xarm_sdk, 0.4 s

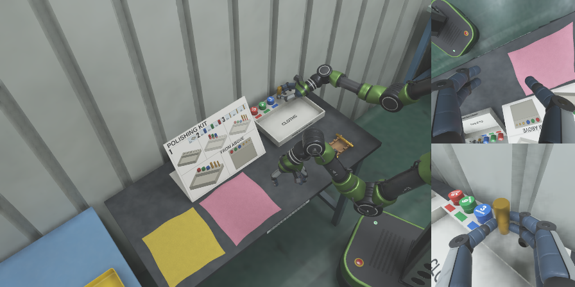R 815 -190 929, 86 27 -43, 31 -95 2, 16, tips 0 -17 145, 12 16 146, -12 16 146. L 525 341 1062, 0 0 -100, 77 64 0, 76, tips 0 47 146, 12 -46 147, -12 -46 147. Base. Camera 252 1104 2321, 38 -49 -78, -84 -53 -8
right.set_servo_cartesian([815.4, -189.7, 928.7, 177.8, -64.2, 19.9])
right.set_gripper_position(105)
right.move_thumb(0.0, -16.7, 144.5)
right.move_index(11.5, 16.0, 146.0)
right.move_middle(-11.5, 15.9, 146.0)
left.set_servo_cartesian([525.0, 341.2, 1061.6, -180.0, -0.1, 129.7])
left.set_gripper_position(510)
left.move_thumb(0.0, 47.2, 145.6)
left.move_index(11.5, -45.6, 146.6)
left.move_middle(-11.5, -45.6, 146.6)
base.move(0.0, 0.0, 0.0)

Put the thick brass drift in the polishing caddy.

right.set_servo_cartesian([814.9, -190.1, 924.7, 177.8, -64.2, 19.9])
right.set_gripper_position(4)
right.move_thumb(0.0, -3.5, 139.5)
right.move_index(11.5, 5.0, 141.9)
right.move_middle(-11.5, 4.3, 142.0)
left.set_servo_cartesian([524.7, 341.2, 1061.8, -179.9, -0.1, 129.7])
left.set_gripper_position(512)
left.move_thumb(0.0, 47.4, 145.6)
left.move_index(11.5, -45.7, 146.8)
left.move_middle(-11.5, -45.7, 146.8)
base.move(0.2, 0.0, 0.0)
